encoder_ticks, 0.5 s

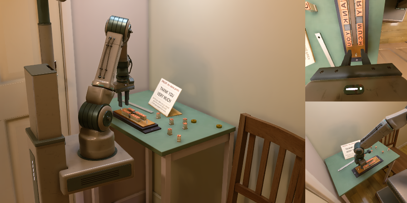R joints -34 28 24 109 -16 46 -34, 350 377 69, 0 -1 -100, -99 -16 0, 28. Torso joints 449. Base. Camera -496 -1549 843, 44 83 -34, 88 -47 0
1662,2368,2317,3285,1870,2577,1667,28,449,0,0,2048

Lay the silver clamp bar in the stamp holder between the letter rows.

1606,2512,2308,3020,1844,2701,1652,28,449,0,0,2048
